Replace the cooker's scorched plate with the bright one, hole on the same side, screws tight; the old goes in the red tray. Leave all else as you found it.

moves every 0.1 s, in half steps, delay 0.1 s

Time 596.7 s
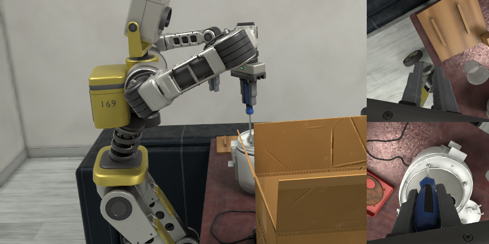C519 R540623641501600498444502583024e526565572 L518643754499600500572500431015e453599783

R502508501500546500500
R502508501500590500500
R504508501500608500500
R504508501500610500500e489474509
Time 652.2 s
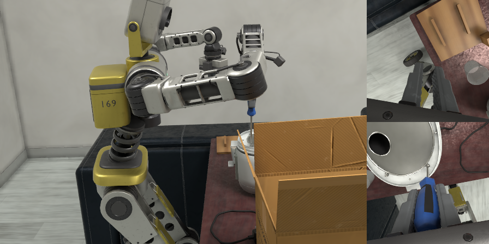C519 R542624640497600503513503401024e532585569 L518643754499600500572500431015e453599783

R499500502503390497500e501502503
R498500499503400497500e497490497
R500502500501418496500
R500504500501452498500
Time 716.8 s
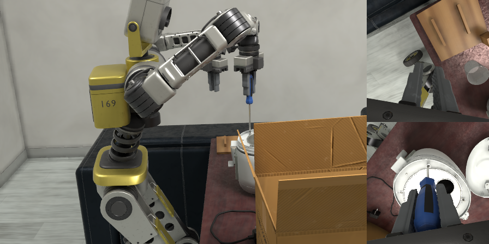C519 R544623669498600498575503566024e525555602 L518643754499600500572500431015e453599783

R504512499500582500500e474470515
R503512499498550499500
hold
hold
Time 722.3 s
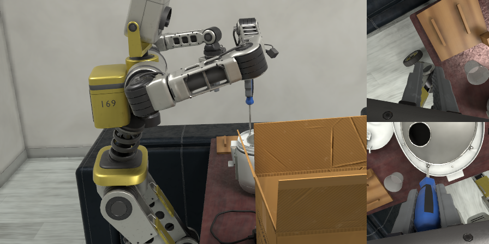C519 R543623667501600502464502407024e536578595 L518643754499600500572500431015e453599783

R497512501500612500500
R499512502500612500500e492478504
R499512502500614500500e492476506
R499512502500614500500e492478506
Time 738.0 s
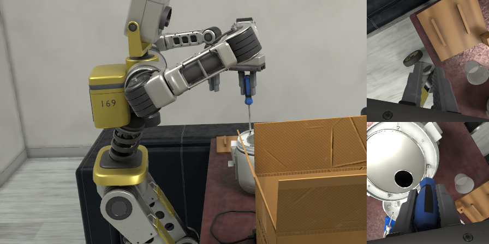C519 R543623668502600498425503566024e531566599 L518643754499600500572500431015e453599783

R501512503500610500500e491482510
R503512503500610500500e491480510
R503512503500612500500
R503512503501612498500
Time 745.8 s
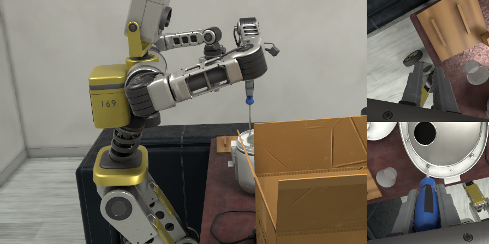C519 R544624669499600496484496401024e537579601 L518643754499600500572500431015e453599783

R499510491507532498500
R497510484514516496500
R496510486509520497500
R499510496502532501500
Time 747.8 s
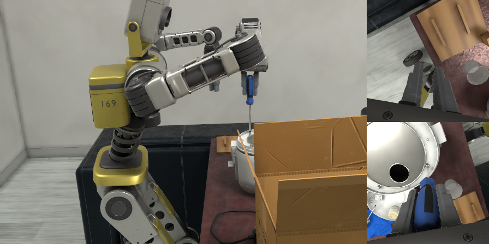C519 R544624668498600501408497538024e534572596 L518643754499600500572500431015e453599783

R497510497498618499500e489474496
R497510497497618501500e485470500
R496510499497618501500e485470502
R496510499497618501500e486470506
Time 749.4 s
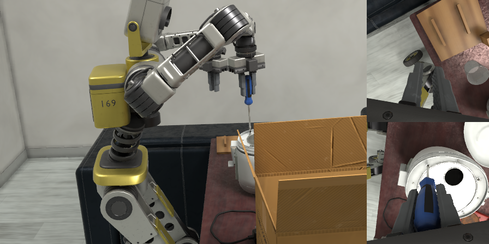C519 R542624668502600500593498536024e524554600 L518643754499600500572500431015e453599783

hold
R498512499500502500500
hold
R500512500499502502500
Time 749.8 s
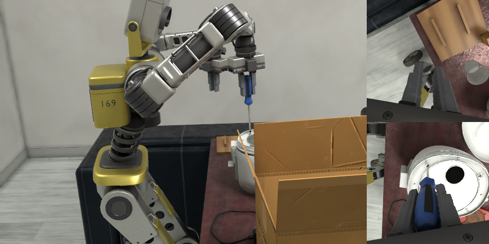C519 R542624668503600500594497533024e524553600 L518643754499600500572500431015e453599783

hold
hold
R498504499499490502500
R498496499499474502500
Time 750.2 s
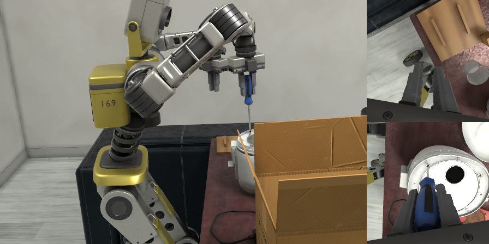C519 R542624668502600500594498533024e524553600 L518643754499600500572500431015e453599783

R498494499499450502500
R501496498500424500500
R501500498498404499500
R501500498498394499500
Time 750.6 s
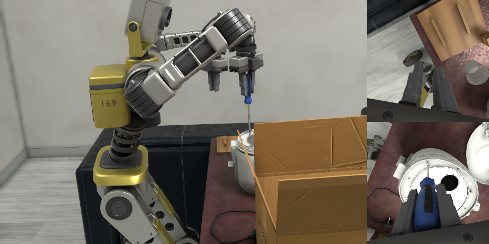C519 R542623668502600500571499571024e526556599 L518643754499600500572500431015e453599783

R501500498497388501500
R501500498499388502500e515526492
R503500499500388500500
R503500499500388500500
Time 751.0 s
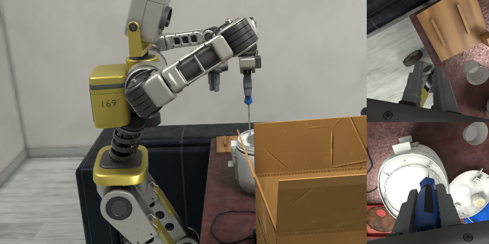C519 R542623668501600500496500600024e530562597 L518643754499600500572500431015e453599783

R501500498500388500500
R503500499500388500500
R503500499500386500500
R504500499500386500500
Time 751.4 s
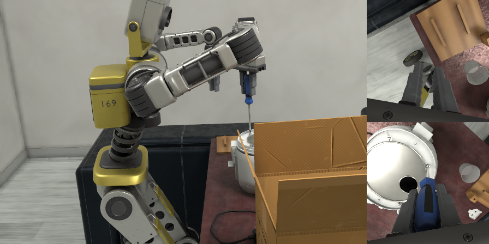C519 R543623667501600501423500564024e533568595 L518643754499600500572500431015e453599783

R503500499500388500500
R503500499502388501500e507518498
R504500499502388501500
R504500501502388501500
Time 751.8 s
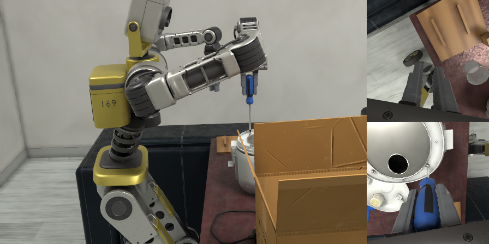C519 R544623667499600502401499486024e535573595 L518643754499600500572500431015e453599783

R502502501500386500500
R502500501503386499500
R502500501503388499500
R502500501503388499500
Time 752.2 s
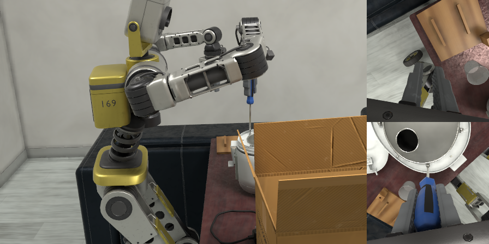C519 R544623667498600502445501417024e536578595 L518643754499600500572500431015e453599783

R501500503503388499500
R501500503503388499500
R499500502503386499500
R497500501503388497500e501506503
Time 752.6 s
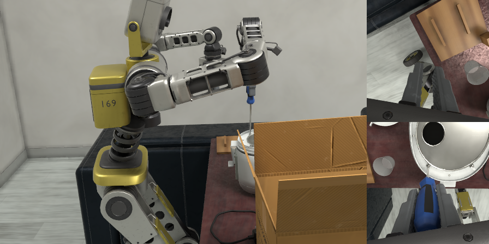C519 R544623668497600502525503403024e537582596 L518643754499600500572500431015e453599783

R498500499503400497500
R498502499501418498500
R500504500500452500500
R499506502
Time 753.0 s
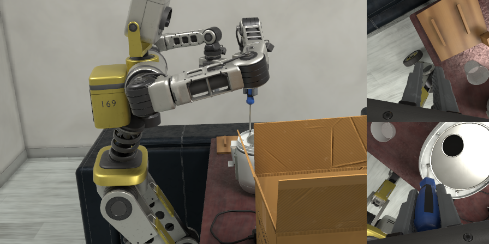C519 R544623668498600502580503440024e538584597 L518643754499600500572500431015e453599783

R500506500
R500508500500500500500
R500510500
R500510500500500500500
hold
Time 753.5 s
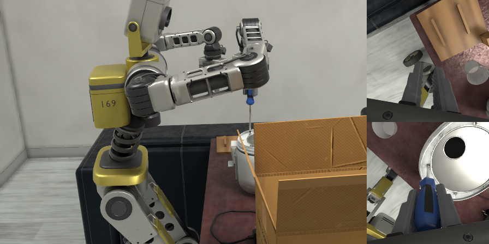C519 R544624668497600502582503442024e538585597 L518643754499600500572500431015e453599783

hold
R502502501
R502496501
R502498501
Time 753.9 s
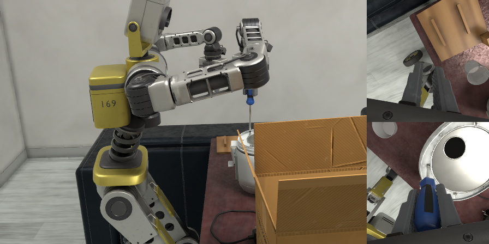C519 R544624668497600502582503442024e538585597 L518643754499600500572500431015e453599783

R500502500
R500508500
R500508500
R500510500
hold
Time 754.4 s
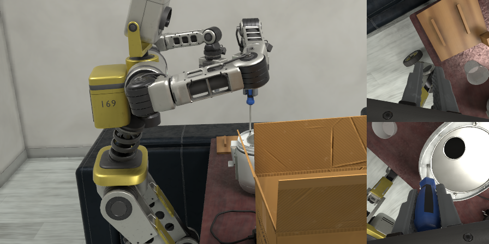C519 R544624668498600502582503442024e538585597 L518643754499600500572500431015e453599783

hold
R501510503499504502500
R501510503497506501500
R496510507495504496500
R490510512493506489500
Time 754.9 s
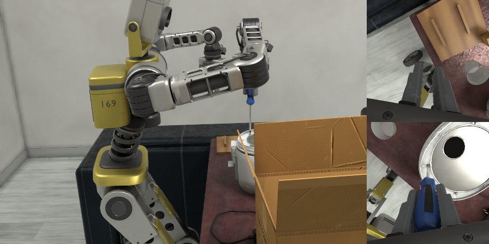C519 R544624668498600501580502440024e538585597 L518643754499600500572500431015e453599783

R491510510492520491500e493472515
R499510504499532497500e494472500
R508510494506524506500
R512510487512514510500
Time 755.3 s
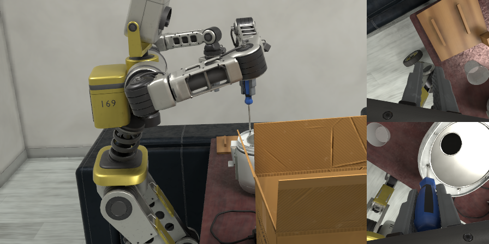C519 R543624669502600497570497429024e537580600 L518643754499600500572500431015e453599783

R509510490508526507500
R503510497501540503500
R496510507493530496500
R492510512488516492500
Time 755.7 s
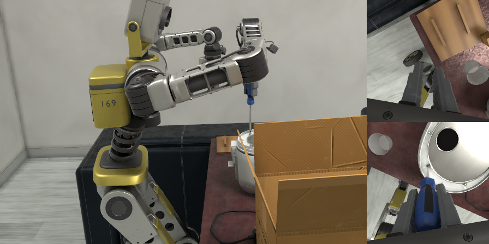C519 R544624668498600501555502416024e537581596 L518643754499600500572500431015e453599783

R495510511491522495500
R501510503498534499500
R505510491507526504500
R507510485513514506500
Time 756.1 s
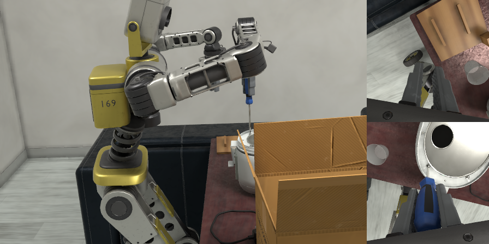C519 R543624669501600497540497408024e536578600 L518643754499600500572500431015e453599783

R504510487510524503500
R501510496502538501500
R498510508492530498500
R497510516486516498500
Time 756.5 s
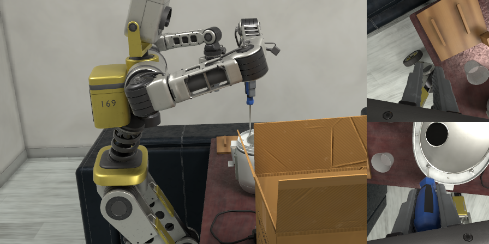C519 R544624668500600501520501402024e537579597 L518643754499600500572500431015e453599783

R500510513490522499500
R501510503497532501500
R503510490508524500500
R501510484515514500500
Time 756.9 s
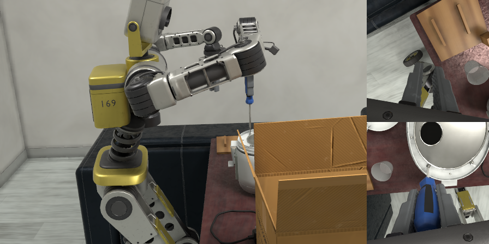C519 R544624669500600497505497400024e536577601 L518643754499600500572500431015e453599783

R500510485511526499500
R499510496502542501500e497492491
R501510509491532501500
R503510516484516503500
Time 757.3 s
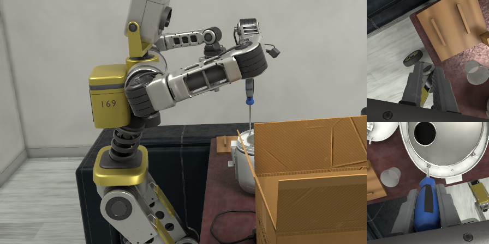C519 R544624668500600502484502401024e536577594 L518643754499600500572500431015e453599783

R503510511489520503500
R502510501497532501500
R499510489507526498500
R495510484512514495500
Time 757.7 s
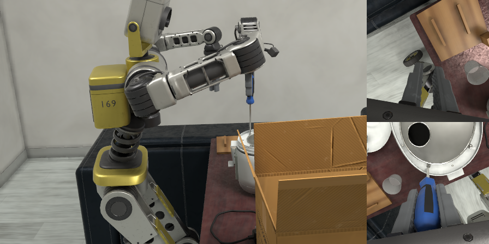C519 R544624669499600497468497405024e535575600 L518643754499600500572500431015e453599783

R495510488509524497500
R499510496502540501500
R504510508492532504500
R507510513487516507500
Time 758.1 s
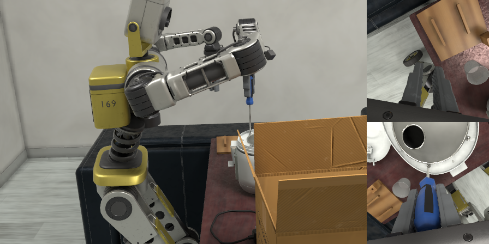C519 R544624668500600501449501414024e535575596 L518643754499600500572500431015e453599783

R506510508490520505500
R502510501497532503500
R496510492505526497500
R490510486511510493500
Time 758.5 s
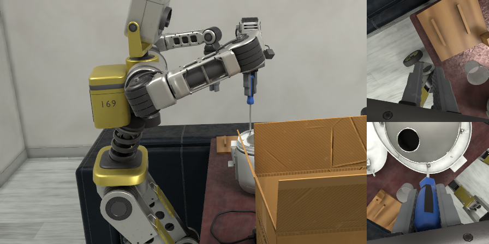C519 R544624669498600497436497423024e535574600 L518643754499600500572500431015e453599783

R493510489508504494500
R499510497503508499500
R507510504494534506500
R512510510490562512500
